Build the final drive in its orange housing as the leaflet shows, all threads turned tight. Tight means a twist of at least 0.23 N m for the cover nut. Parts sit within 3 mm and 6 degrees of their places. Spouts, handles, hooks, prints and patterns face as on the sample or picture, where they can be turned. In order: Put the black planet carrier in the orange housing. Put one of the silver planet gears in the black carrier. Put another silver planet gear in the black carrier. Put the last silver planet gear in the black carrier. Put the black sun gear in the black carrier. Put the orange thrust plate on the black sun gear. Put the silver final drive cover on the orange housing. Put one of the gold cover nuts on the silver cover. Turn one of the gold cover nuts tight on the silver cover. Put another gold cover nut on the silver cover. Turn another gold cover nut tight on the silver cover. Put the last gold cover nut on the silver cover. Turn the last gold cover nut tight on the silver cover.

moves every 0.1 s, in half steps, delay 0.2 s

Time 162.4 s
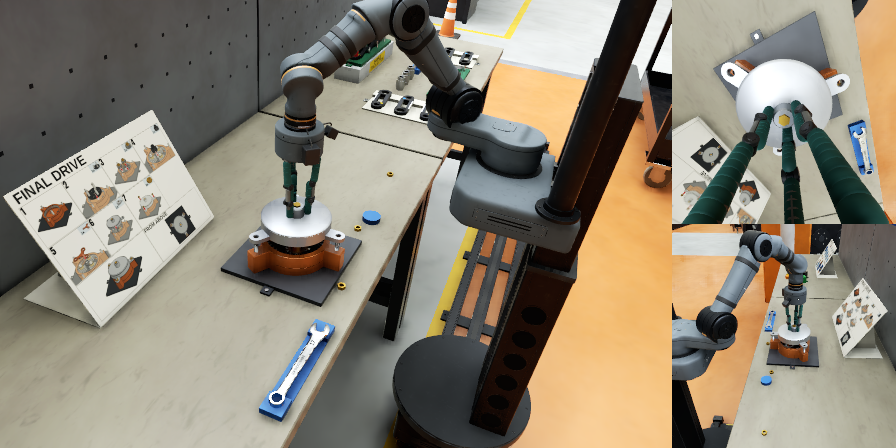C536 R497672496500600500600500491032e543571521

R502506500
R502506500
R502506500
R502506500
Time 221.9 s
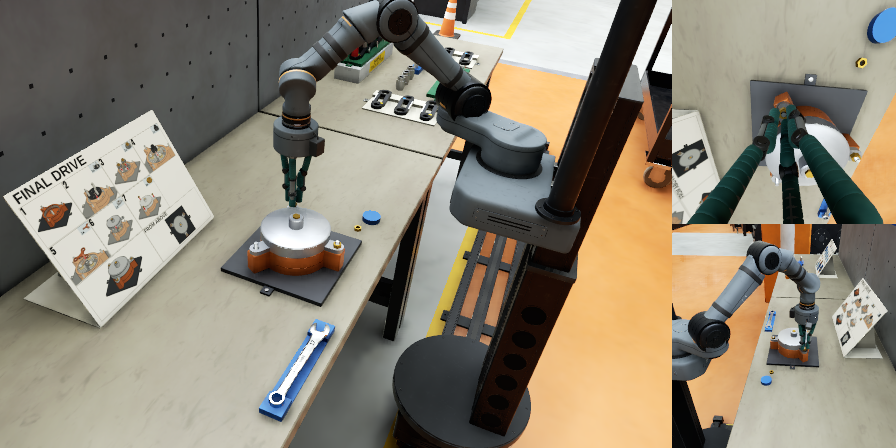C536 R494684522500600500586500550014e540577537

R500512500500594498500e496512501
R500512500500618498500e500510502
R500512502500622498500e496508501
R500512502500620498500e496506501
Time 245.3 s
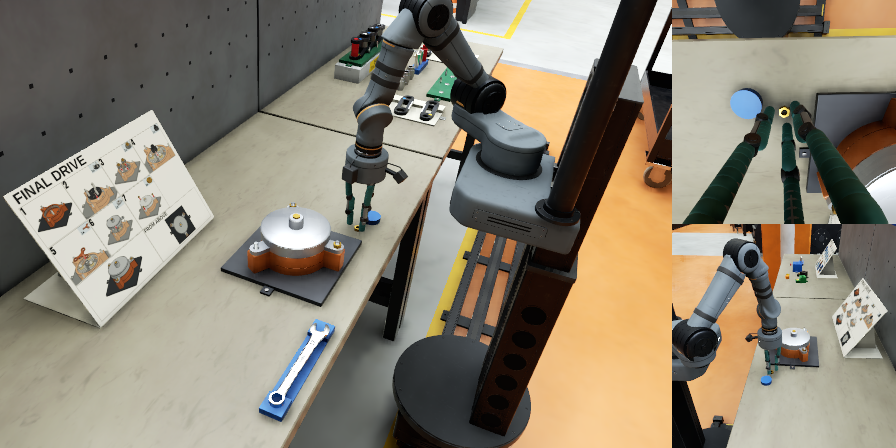C536 R536702528500600500543500410030e557574538

R498510500500498500500
R500512500500500500482
R500508500
R500504500
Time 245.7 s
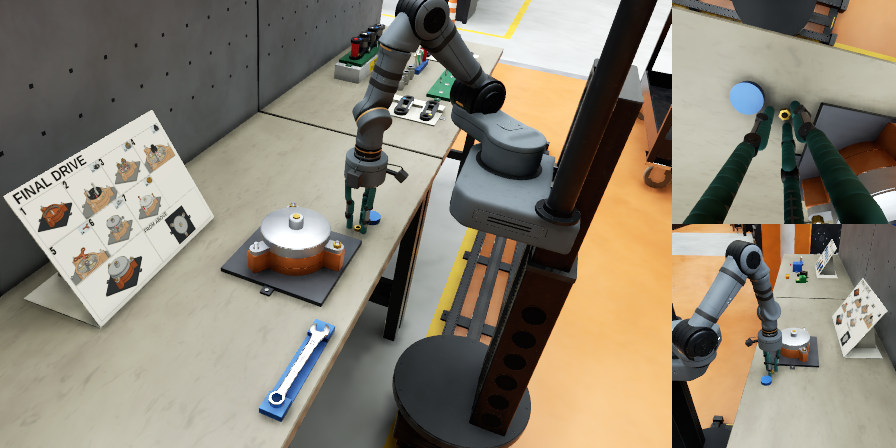C536 R536704528500600500553500415030e556575537

hold
hold
R498476498
R495448495500498500500
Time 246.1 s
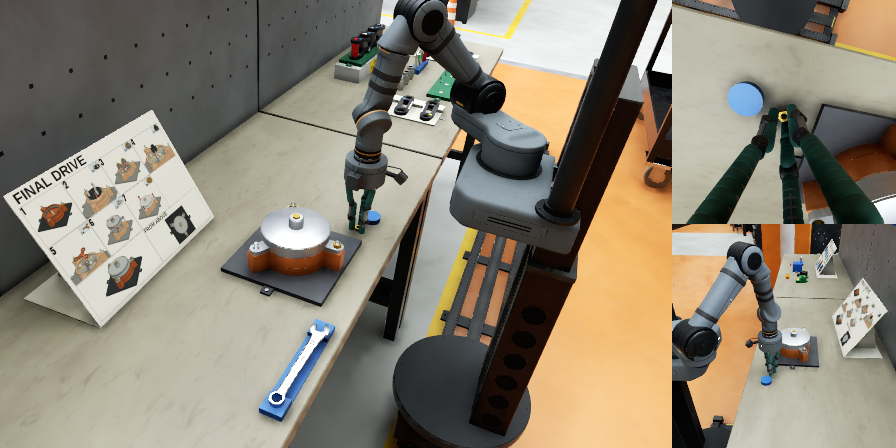C536 R536705528500600500552500415016e555576537

R485426487500490500500
R471418475500480500500
R454420464502470498500
R444430456502462498500
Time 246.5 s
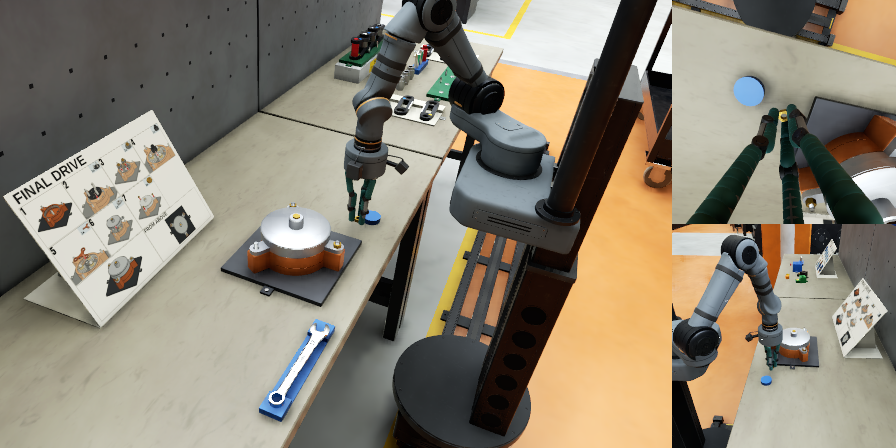C536 R533692526499600499557500418016e562567540

R437440450500458500500
R434448444500458500500
R429456441500458500500
R425464440500458502500
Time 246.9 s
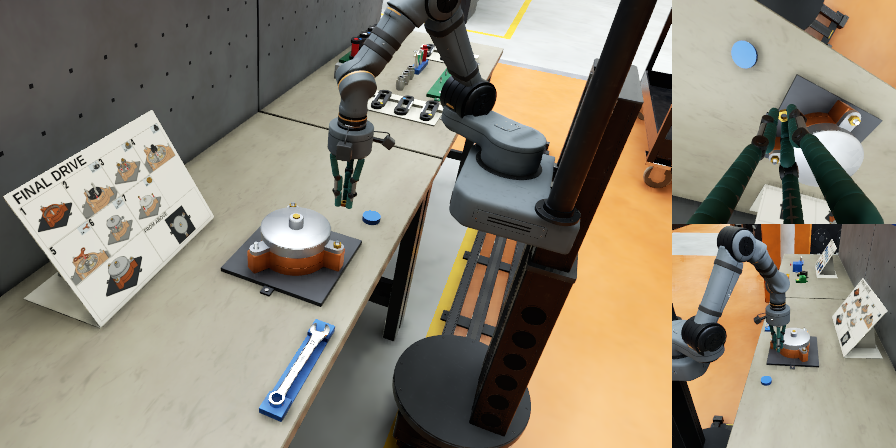C536 R521677516500600499578499437016e559565536

R422472438500458502500
R424476438500458502500
R422484438500460502500
R420492437500460502500
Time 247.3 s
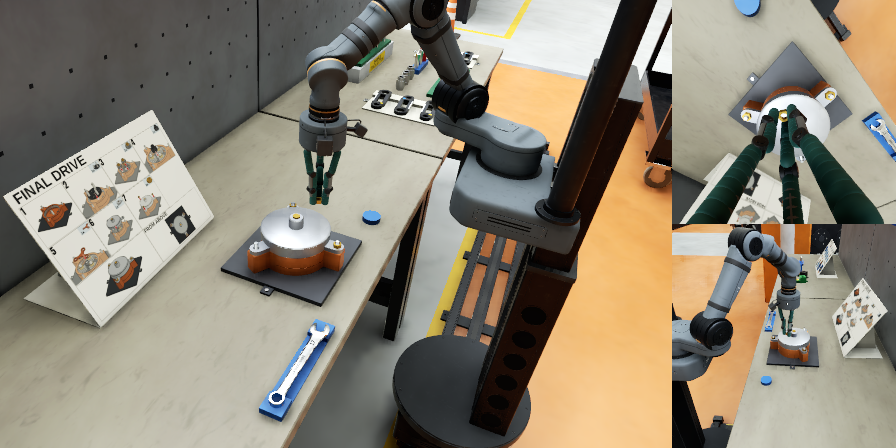C536 R505670503501600500593499464016e548569527

R420504437500458502500
R422514438498458502500
R429534443498460502500
R439552451499462504500
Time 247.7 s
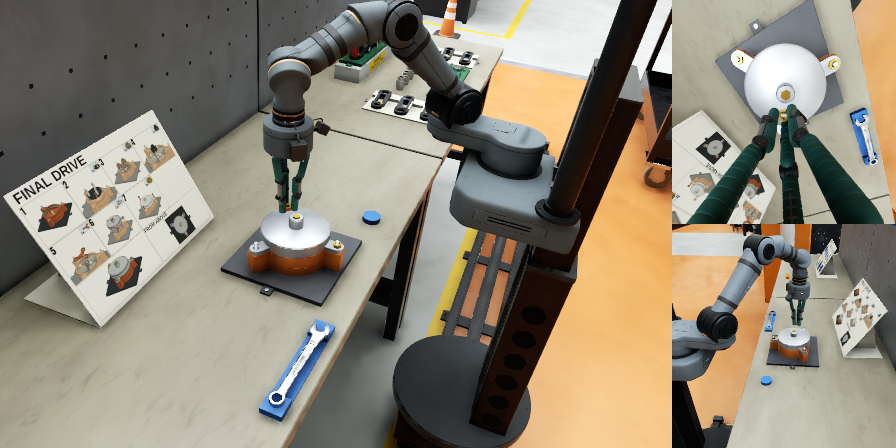C536 R488669489501600500600499495016e534579514

R459556469499468504500
R481548486498476502500
R495528497498488502500
R500510500500496502500
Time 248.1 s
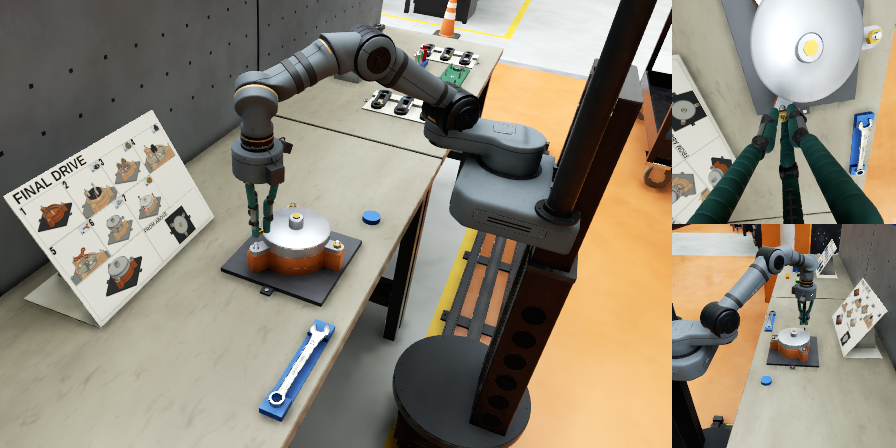C536 R477679480501600500598499521016e526589506

hold
hold
R500500500
hold
